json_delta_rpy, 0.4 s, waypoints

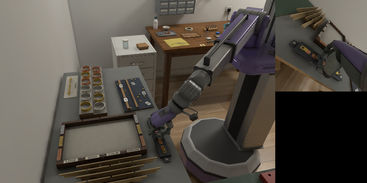R 651 465 21, 0 -1 -100, 100 6 0, 0, tips 17 34 104, 19 61 104, 7 33 78, -8 30 70, -18 31 63. Base. Camera 824 1043 652, -12 -82 -56, -99 15 -1

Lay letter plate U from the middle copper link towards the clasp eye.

{"arm": {"position": {"x": 1.0, "y": -0.2, "z": -4.3}, "rotation": {"roll": 0.2, "pitch": 0.1, "yaw": -0.1}, "thumb": {"thumb_x": 0.4, "thumb_y": 1.1, "thumb_z": -1.1}, "index": {"index_x": 0.6, "index_y": -3.8, "index_z": -2.0}, "middle": {"middle_x": 0.0, "middle_y": 0.3, "middle_z": -0.6}, "ring": {"ring_x": -0.3, "ring_y": -0.3, "ring_z": -1.5}, "little": {"little_x": 0.9, "little_y": -0.1, "little_z": 0.4}}, "base": {"forward": 0.1, "left": -0.1, "turn_left": 0.0}}
